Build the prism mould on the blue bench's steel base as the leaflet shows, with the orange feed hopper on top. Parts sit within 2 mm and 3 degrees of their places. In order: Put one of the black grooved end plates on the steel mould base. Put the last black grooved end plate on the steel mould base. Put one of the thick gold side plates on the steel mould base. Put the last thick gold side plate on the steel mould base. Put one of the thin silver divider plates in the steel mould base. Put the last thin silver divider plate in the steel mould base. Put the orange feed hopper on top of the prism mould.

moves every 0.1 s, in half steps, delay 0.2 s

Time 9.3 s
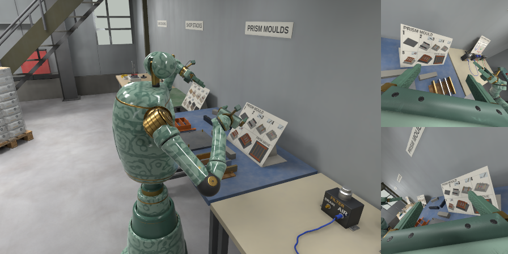C523 R560610569548508588580539453110e517645461 L520591644581550468486463408110e447625690

hold
R500494500e506482490 L497494499
R497480499e511446475 L497482499e493480500
R497464499e511416468 L497464499e487462501
R496452498e511400471 L497450499e487446501
R497444499e511398475 L497442499e489438504
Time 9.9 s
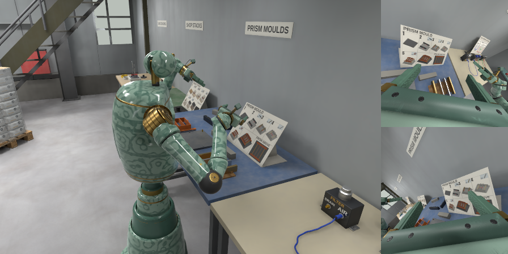C523 R560606569548507588580539453110e519635458 L520587644581550468486463408110e446620690

R500444500e510406481 L500446500e490440503
R500450500e505418485 L500452500e489448502
R499458498e500428488 L500456500e491454501
R499460498e499432491 L500458500e493456500
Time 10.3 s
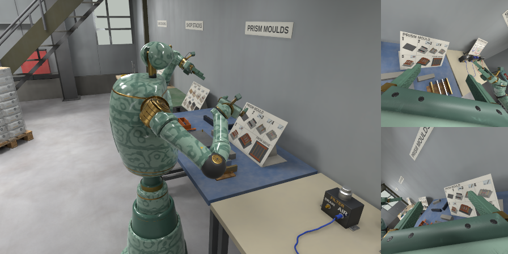C523 R559596569548507588580539453110e521619454 L520577644581550468486463408110e445610691

R500460500e501430490 L500460500e493456500
R503468501e499434491 L502468499e491464496
R500482500e498450492 L502480499e493478495
R500496500e499474494 L500494500e496494498
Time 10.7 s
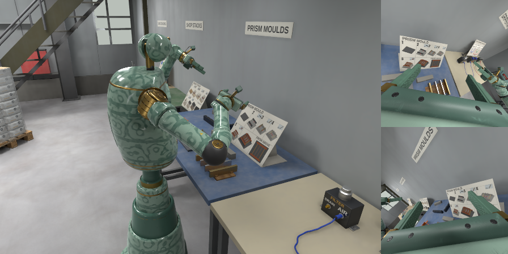C523 R559588569548507588580539453110e521604452 L520569644581550468486463408110e443600691

hold
R500498500
hold
hold
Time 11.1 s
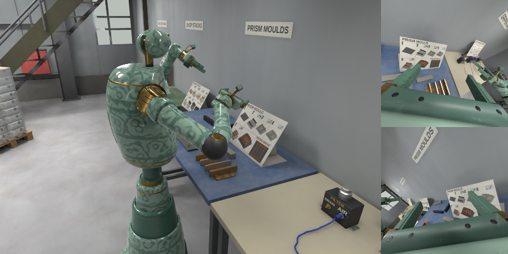C523 R560587569548507588580539453110e521598451 L520568644581550468486463408110e442598690

R498502492
R495512480
R490522462
R484532445
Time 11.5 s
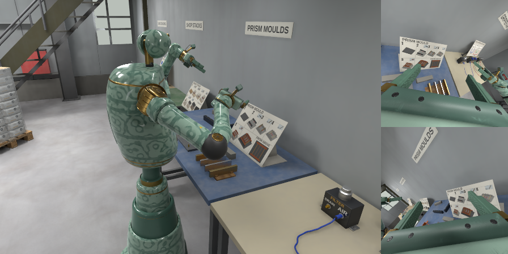C523 R559587568548507588580539453110e520598450 L520567644581550468486463408110e442598690

R481542428
R478550418
R477554414
R476554412
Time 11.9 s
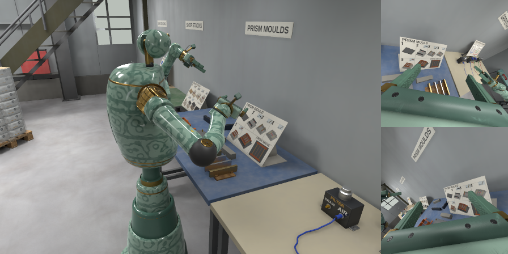C523 R555596552548508588580539453110e506598436 L520567644581550468486463408110e442598690

R478552418
R479546429
R483540436
R484538437
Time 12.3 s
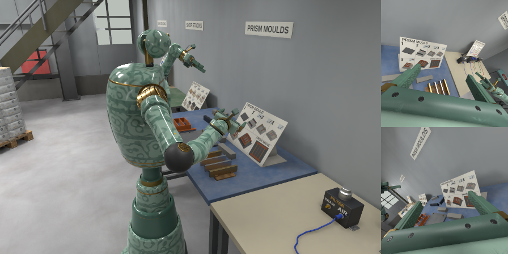C523 R551607536547508588580539454110e487595426 L520567644581550468486463408110e442598690

R486540436
R484540433502502499500
R482546425e428502491
R478552415
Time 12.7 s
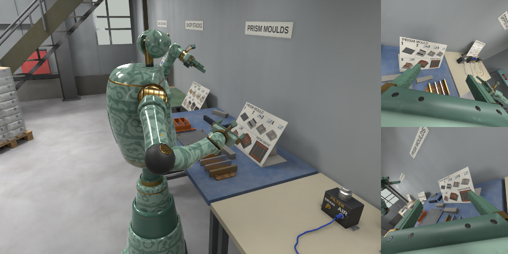C523 R547615522547508588580539454110e473594422 L520567644581550468486463408110e442598690

R477554409
R479556408
R479556408
R479554408
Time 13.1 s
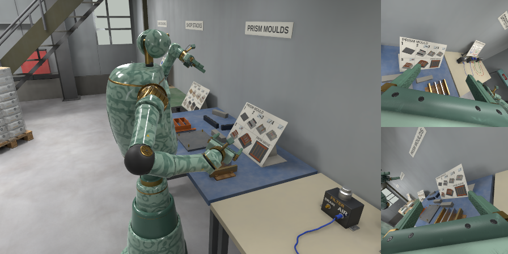C523 R543625507547508588580539454110e462594421 L520567644581550468486463408110e442598690

R482548418
R484544428e479504503
R488532447500502500500e489502502
R492522463e494502501
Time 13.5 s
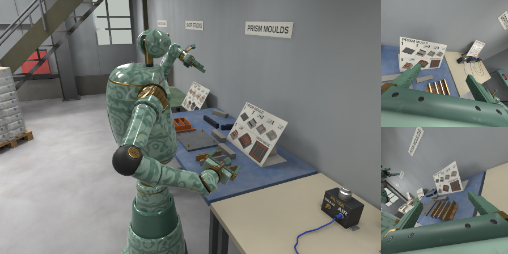C523 R538636489547508588580539454110e453595422 L520567644581550468486463408110e442598690

R496512481
hold
hold
hold
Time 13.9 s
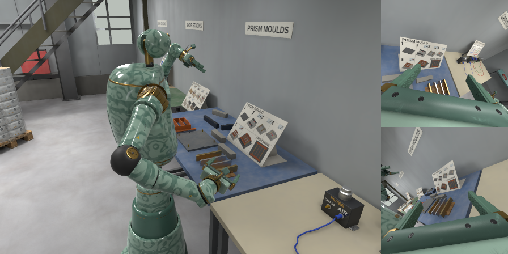C523 R536640483547508588580539454110e452595422 L520567644581550468486463408110e442598690

hold
L501498497500504500500
L502498492501510497500
L503498485500516493500e492504498
L504498479499524491500e487506498
L504494475497530488500e489506497
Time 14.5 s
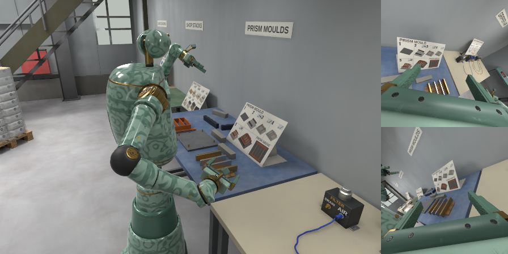C523 R536640483548508588579539453110e452595422 L521567643579548463479464409110e442598690

L505488474494532482500e493510495
L507480473491534477500e493512495
L509472476486534471500e490512494
L512462484480532465500e487514494
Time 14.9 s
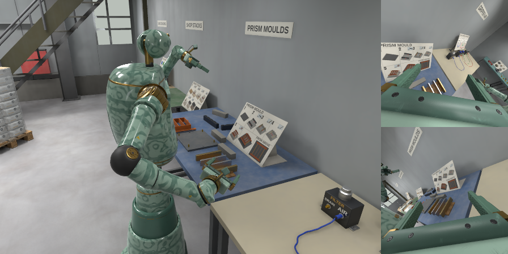C523 R536640483548508588579539453110e452595422 L522565638575540446458465416110e440599690

L515454498474524460500e483516491
L522446517469514455500e482516492
L530446543463500452500e478516490
L541450574459486454500e476516491
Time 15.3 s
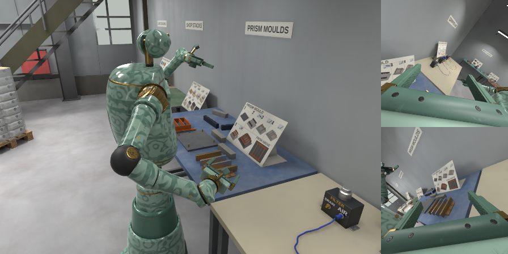C523 R536640483548508588579539453110e452595422 L526556636568507427432469434110e437602688

L550462605458468460500e475516489
L556484636459452469500e472514488
L559514665463438480500e471512489
L558552686466426494500e472512488
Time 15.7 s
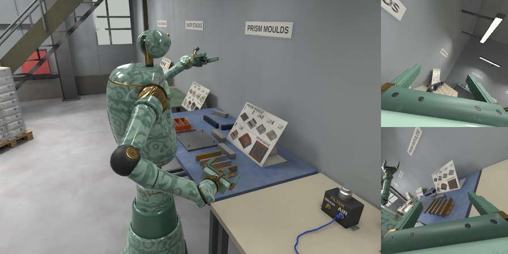C523 R536640483548508588579539453110e452595422 L535548656577466445436470429110e431604686

L548592697474420511500e470510488
L531634700479418528500
L507670690482420545500e468504489
L480694672488426558500e466500490
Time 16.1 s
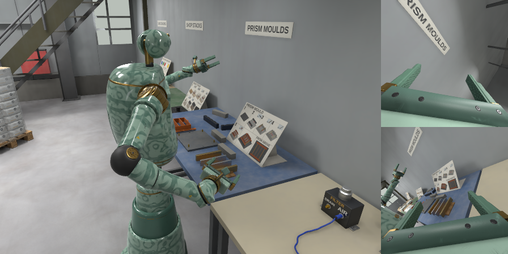C523 R536640483548508588579539453110e452595422 L545566697594466500483453413110e426606684

L454716647491436572500e469498490
L430718617490448578500e472498491
L410712587489460580500e474496492
L398698559488472579500e477496493
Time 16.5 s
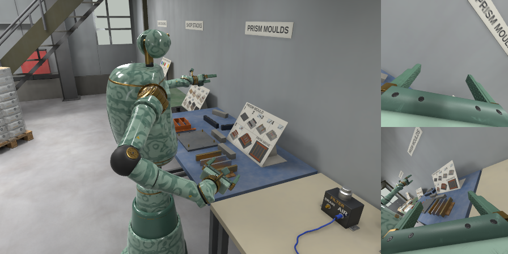C523 R536640483548508588579539453110e452595422 L537608728589511545545454423110e419606682

L391678536486482575500e480494493
L390654518485490569500e481494495
L397626502484496560500e484494496
L410600492485500550500e486494496
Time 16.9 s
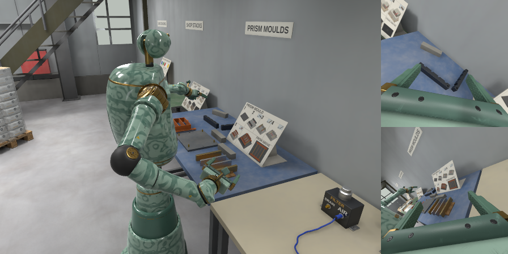C523 R536640483548508588579539453110e452595422 L518643737566553554572478434110e415606680

L424576489487502542500e489494497
L441556490490502531500e493494500
L461534493492502518500e496496500
L482516497494500510500e497498499
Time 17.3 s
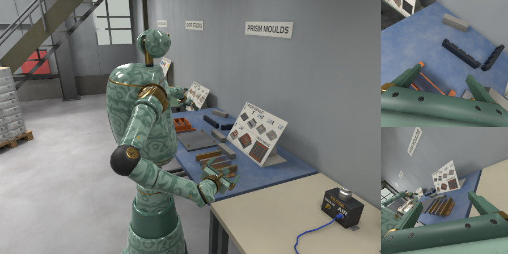C523 R536640483548508588579539453110e452595422 L498664736542578547576498435110e412605679

L495504499e501498502
hold
hold
hold
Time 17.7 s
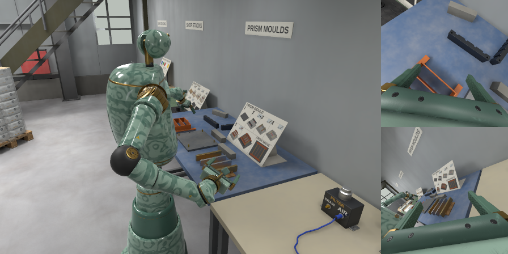C523 R536640483548508588579539453110e451595422 L496666735539581545576500435110e411605679

B499501498
B498505490
B496512478
B493519466
B490525455
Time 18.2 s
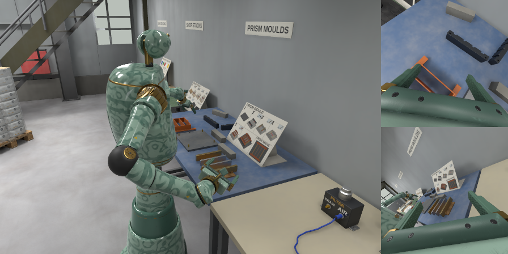C523 R533640482550508586578539451110e446595424 L501665735540581544574500433110e414605682

B489530446
L498500501 B488534438
B487538432
B486540428
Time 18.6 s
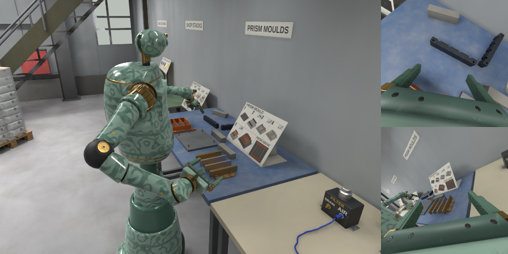C523 R515640481563508578570539440110e421595437 L521666737546581537563500422110e428605697

B486541427
B486540428
B487538431
B488535438
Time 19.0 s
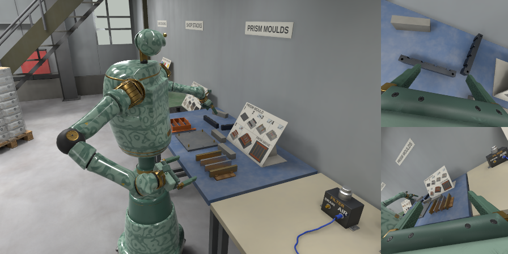C523 R490640485578508562555539426110e388595462 L550666733553581527545500411110e451605714

B489531445
B491525454
B493519465
B495513477
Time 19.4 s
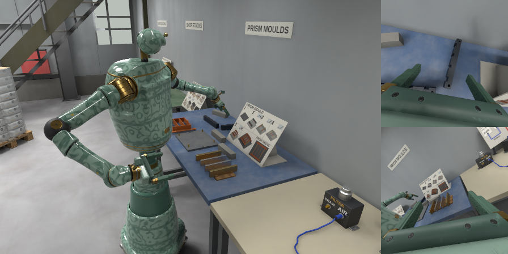C523 R472640491587508549542539418110e368595485 L572666726556581517530500405110e471605723

hold
hold
hold
hold
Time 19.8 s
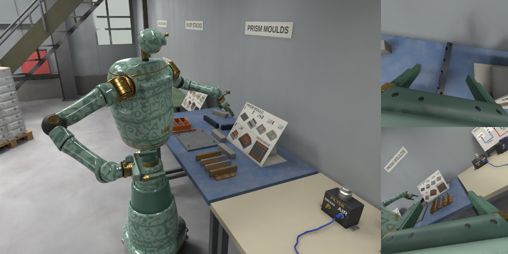C523 R468640493589508545539539417110e363595491 L577666724557581515526500403110e476605725

hold
L505514501500500500460
L513528499500500500460
L522546499500500500460
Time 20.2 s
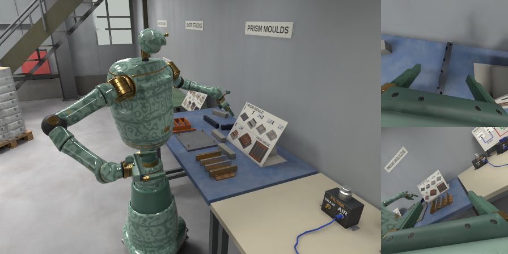C523 R468640493589508545539539417110e363595491 L578667724557581515526500403106e476605725

L531562501502502499473
L536578502e545538469
L538582501e547548461
L533574501e543544459
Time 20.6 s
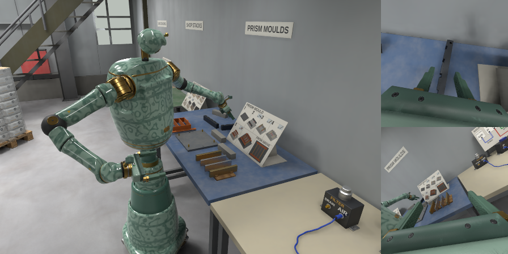C523 R468640492589508545539539417110e364595491 L584680724557580515525501403048e484610721

L527562503499500498488e536538463
L520544502
L513532502
L507514500
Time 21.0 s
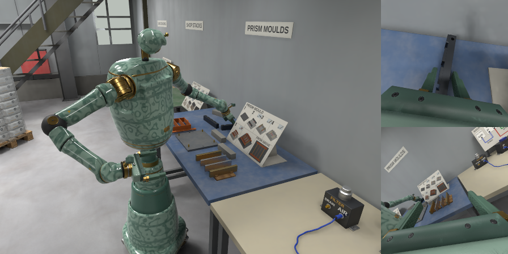C523 R468640492589508545539539417110e363595491 L590693725558580515525500403036e492618713

hold
L500500500
L498500501500500500464
hold
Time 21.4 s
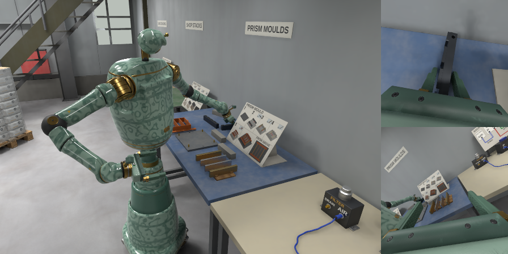C523 R468640492589508545539539417110e363595491 L591695725558580515525500403036e494619712

hold
L500500500
hold
hold
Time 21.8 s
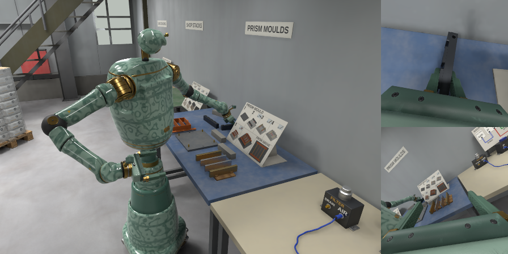C523 R468640492589508545539539417110e363595491 L591695725558580515525501403024e494619712

hold
L500488500
L500474500
L502450499
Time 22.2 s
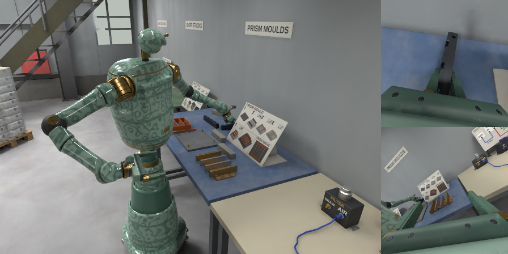C523 R468640492589508545539539417110e363595491 L591695725558580515525501403024e494619712

L502426499
L498406504501496497500e484454537
L491394508502490499500e482454536
L485418518501478497500e476474523
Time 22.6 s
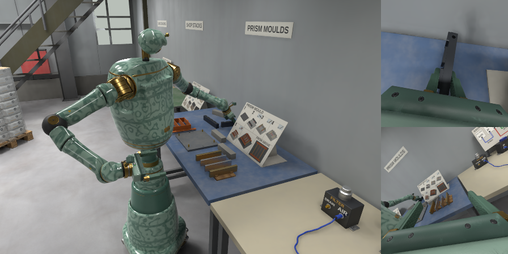C523 R468640493589508545539539417110e363595491 L590687725557581515526500403024e492614716

L476456526501470497500e479500508
L470482532501464497500e480516498
L470484532501464497500e484516496
L469484530501464497500e488516495
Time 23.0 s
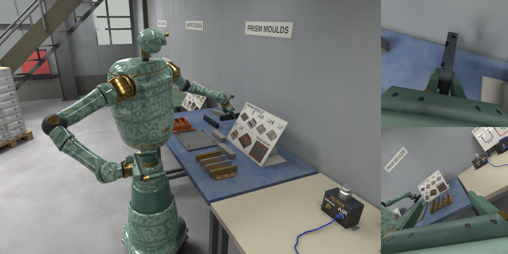C523 R468640493589508545539539417110e364595491 L584675730552581528546501411024e486611720

L467486531502464499500
L466486529502464499500
L468486528501462497500
L468486528501462497500
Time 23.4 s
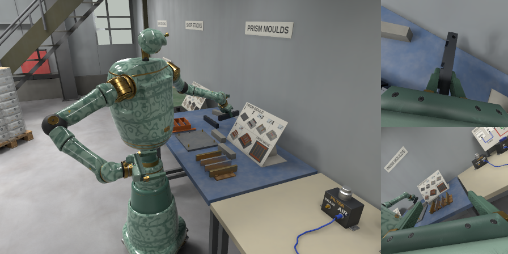C523 R468640493589508545539539417110e363595491 L578675736544581539566501425024e484613719

L468486528502464499500
L466486529502464499500
L466486529502464499500
L466486529502462499500
